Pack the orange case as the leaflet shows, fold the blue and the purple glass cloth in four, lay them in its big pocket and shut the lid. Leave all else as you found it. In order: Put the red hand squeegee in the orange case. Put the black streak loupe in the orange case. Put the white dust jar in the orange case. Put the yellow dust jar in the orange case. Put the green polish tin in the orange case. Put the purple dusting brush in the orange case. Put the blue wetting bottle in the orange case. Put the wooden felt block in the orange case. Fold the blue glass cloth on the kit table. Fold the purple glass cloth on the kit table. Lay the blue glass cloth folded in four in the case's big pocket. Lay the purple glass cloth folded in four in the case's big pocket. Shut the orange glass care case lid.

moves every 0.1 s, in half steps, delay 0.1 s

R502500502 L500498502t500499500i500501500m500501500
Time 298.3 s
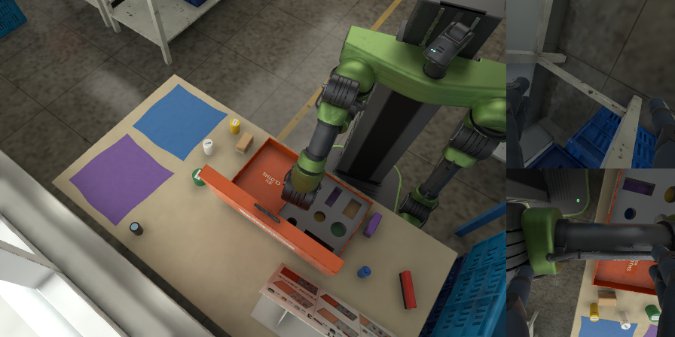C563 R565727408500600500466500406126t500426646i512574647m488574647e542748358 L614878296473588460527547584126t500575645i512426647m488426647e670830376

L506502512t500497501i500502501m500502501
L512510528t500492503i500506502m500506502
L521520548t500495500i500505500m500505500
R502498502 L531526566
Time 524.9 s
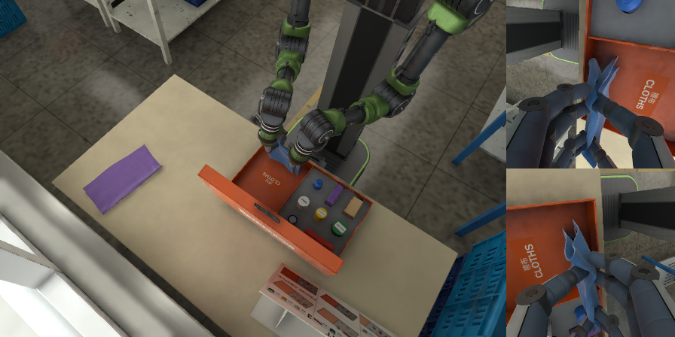C563 R526758406526593526556463574000t500491645i512505646m488505647e540724485 L543758393508591540444537426000t500508645i512492646m488495648e617726431

R478522476 L480520472
R476520474 L480520472
R476520474 L480518472
R476520474 L480520472
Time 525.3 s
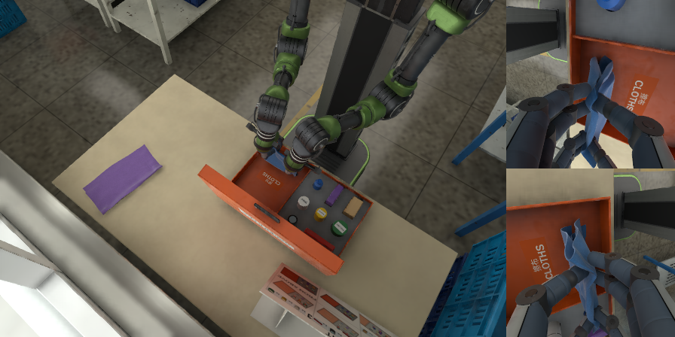C563 R523762402527593527556463574000t500491645i512505646m488505647e538723482 L540762389508591540444538426000t500508645i512492646m488495648e614725428

R478520476 L482520472
R478522476 L482522472
R480524478 L482522474
R480526478 L482524476
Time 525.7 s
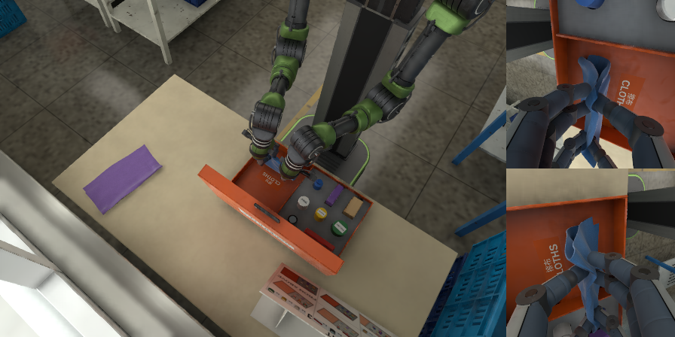C563 R519766397527593527556463574000t500491645i512505646m488505647e537722478 L537766384508591540444538426000t500508645i512492646m488495648e610723426

R480526478 L482526476
R480526478 L484528476
R480528478 L484528476
R480528480 L484526476
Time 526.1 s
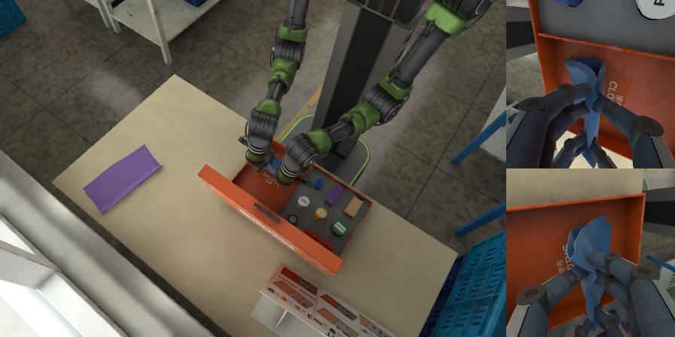C563 R516770393527593527556463574000t500491645i512505646m488505647e535721474 L534770380508591540444538426000t500508645i512492646m488495648e607722423

R480528480 L484526476
R480528480 L484528476
R482528480 L484528476
R482528480 L484530478
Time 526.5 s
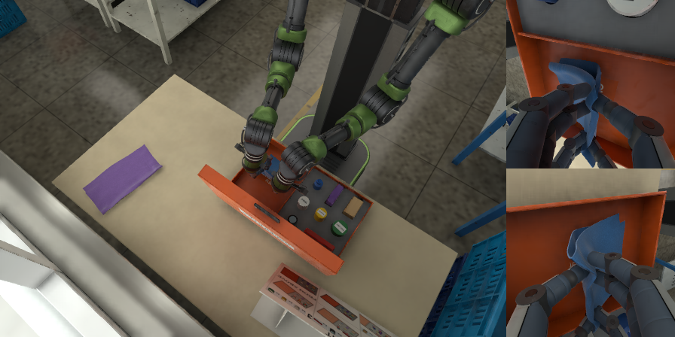C563 R513775390527593527556463574000t500491645i512505646m488505647e534719471 L531774377508591540444538426000t500508645i512492646m488495648e604721420

R482530480 L484528478
R482530482 L486528478
R482528482 L486528478
R484526484 L488524480
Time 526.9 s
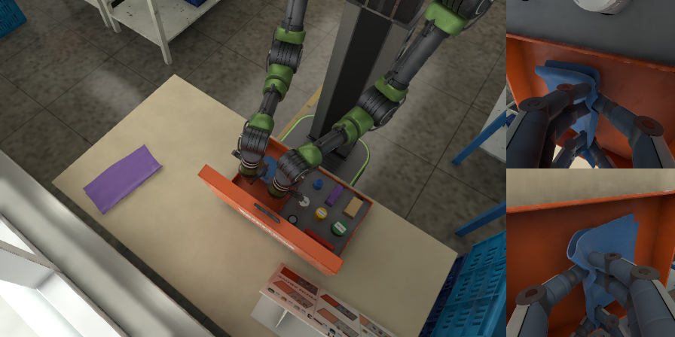C563 R511779386527593527556463574000t500491645i512505646m488505647e532717467 L528779373508591540444538426000t500508645i512492646m488495648e601719417

R488518490 L492518486
hold
hold
hold
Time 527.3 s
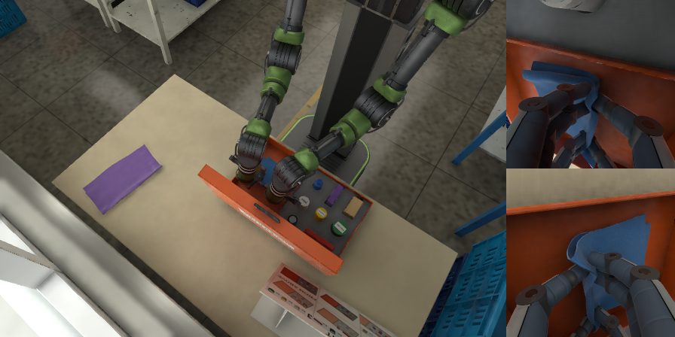C563 R509783384527593527556463574000t500491645i512505646m488505647e531715464 L526783371508591540444538426000t500508645i512492646m488495648e599717415

hold
Rt500518490i500488494m500484492 Lt500481490i500513494m500517491
Rt500506496i500499498m500496496 Lt500493495i500503497m500504495
Rt500493499i500511500m500510499 Lt500508499i500492500m500490498
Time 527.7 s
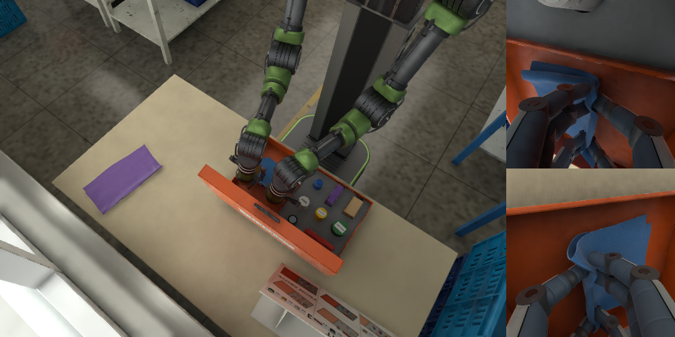C563 R509783384527593526556463574000t500491645i512505646m488505647e531715464 L526783371508591540444537426000t500508645i512492646m488495648e599717415

Rt500488501i500515501m500515500 Lt500513500i500488500m500485499
Rt500486501i500516501m500516500 Lt500515501i500487501m500484500
R502498500t500491501i500509501m500510500 Lt500509501i500492501m500490501
Rt500497500i500503500m500504500 Lt500503501i500497501m500496501
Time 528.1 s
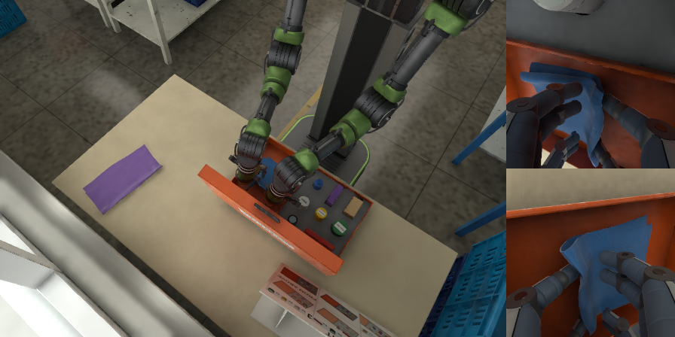C563 R508783384526593526556463574022t500480645i512519646m488519646e530715464 L526783370508591540444537426022t500520645i512481646m488481646e599717415

hold
Lt500499500m500501500
Rm500499500
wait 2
R498496498496500504500 L498494498496500504500
R496492494492500508500 L496492494490500508500
R492488492486500512500 L492488492484500512500
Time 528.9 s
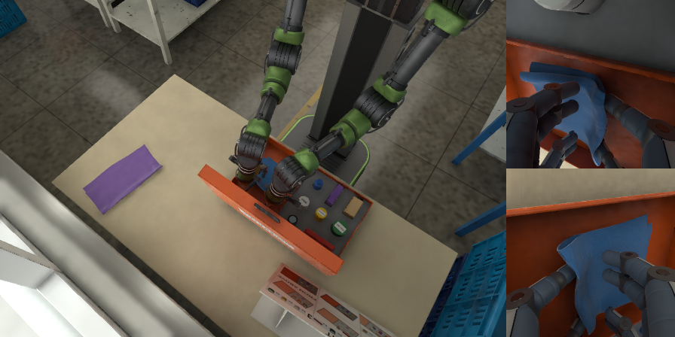C563 R508783384526593526556463574025t500478645i512521646m488520646e531715464 L526783370508591540444537426024t500521645i512480647m488480647e599717415

R492482490482500514500 L490482490482500514500
R492470490480500514500 L492470490480500516500
R494456492478500516500t500498500i500501500m500502500 L494456492480500516500t500502500i500498500m500498500
R502444502480500516500 L502444500480500516500
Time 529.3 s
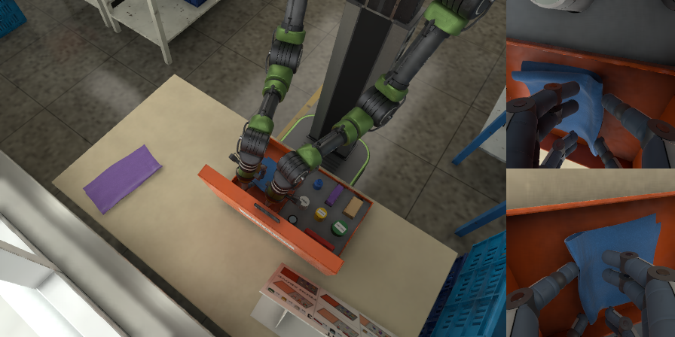C563 R507781382520596518558474577025t500478645i512521646m488520646e532717468 L525780368502595531442526423024t500521645i512480647m488480647e602719418

R510438514482500514500t500496500i500504500m500504500 L510438512482500514500t500504500i500496500m500496500
R518436526484500512500 L518434524484500512500
R523436534486500510500t500496500i500505500m500505500 L523436532486500510500t500504500i500497500m500496500
R529444540488500508500 L531444542488500508500t500503500i500497500m500497500
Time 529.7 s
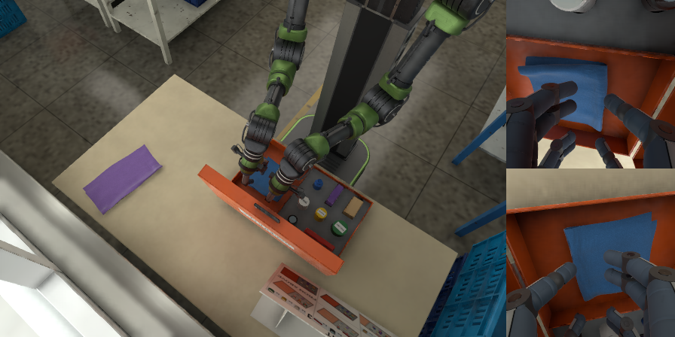C563 R507772382512599507560487579031t500475645i512523646m488523646e535721475 L525771369494598521440513421030t500524645i512477647m488477647e608722423

R535456547492500506500t500496500i500504500m500505500 L535456549492500506500t500504500i500496500m500496500
R539468555494500506500m500503500 L541468555494500506500
R543476559t500496500i500504500m500504500 L543476559496500504500t500504500i500496500m500496500
R545478561496500504500 L545480561496500504500t500503500
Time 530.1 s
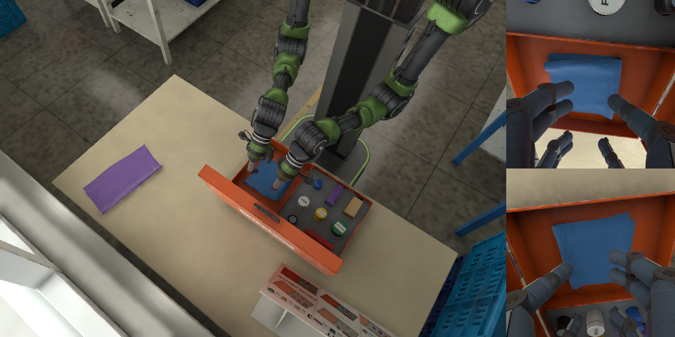C563 R512764389508600501560494580039t500471645i512528646m488528646e539724485 L530764375490598515440506420038t500528645i512473647m488473647e616725430

R545480561t500496500i500504500m500504500 L545480561496500502500t500504500i500496500m500496500
R545480563496500502500 L545480561496500502500t500503500
R543482563496500502500t500496500i500504500m500504500 L543480563t500504500i500496500m500496500
R543482559 L541482559498500502500
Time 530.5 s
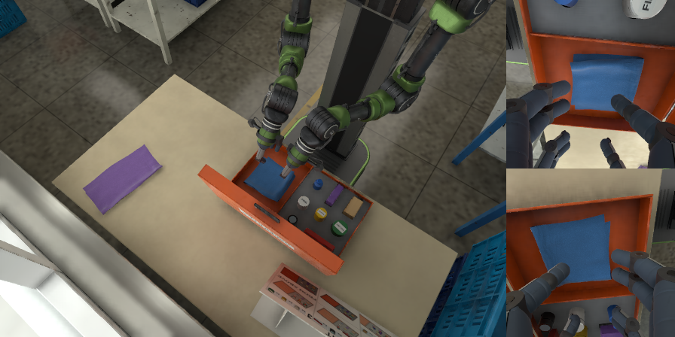C563 R519761398506600499560497580047t500467645i512531646m488531646e542727495 L537760385488598513440503420046t500532645i512469647m488469647e625727437

R539484555498500502500t500497500i500503500m500503500 L539484555498500502500t500503500i500497500m500497500
R535486547498500502500 L535486547498500502500
R529490538 L529488538498500502500
R518492526 L520492526m500499500
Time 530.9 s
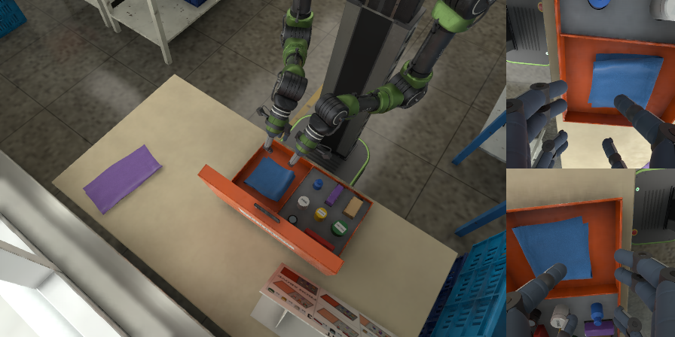C563 R526758407505600497560499580053t500464645i512534646m488534646e544728505 L543758394487598511440501420052t500535645i512466647m488466647e633728442

R510496514
hold
hold
hold
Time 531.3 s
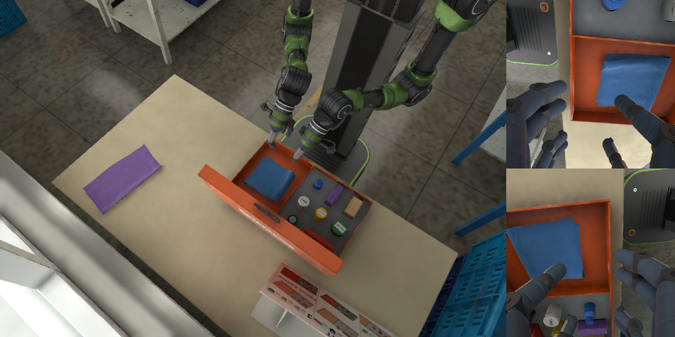C563 R528757410504600497560500580054t500464645i512535646m488535646e545728508 L546757397486598511440500420053t500536645i512466647m488465647e637728444

B501498499
B505492498
B510483496
B516474494
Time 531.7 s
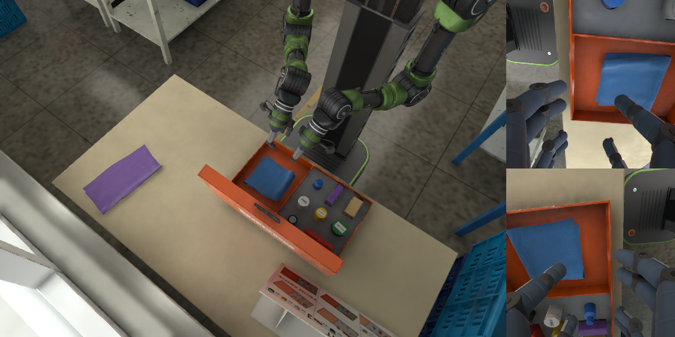C563 R527757410504600497561500580054t500464645i512535646m488535646e543728508 L545757397486598511440500420053t500536645i512466647m488465647e635728444

B521465492
B526458490
B530452488
B532448487
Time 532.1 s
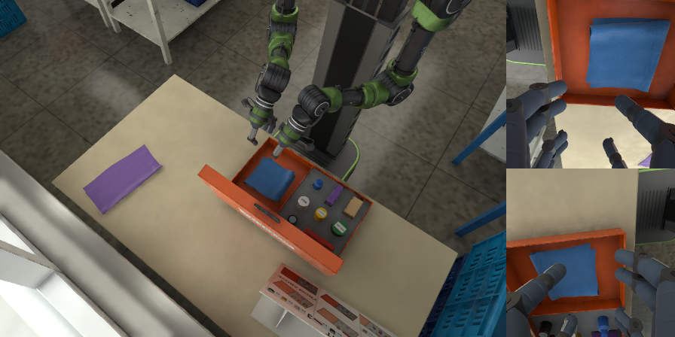C563 R509757414504600497562500578054t500464645i512535646m488535646e528728511 L526757400486598511438500422053t500536645i512466647m488465647e618728445

B534444487
B535442486
B536440485
B536441485
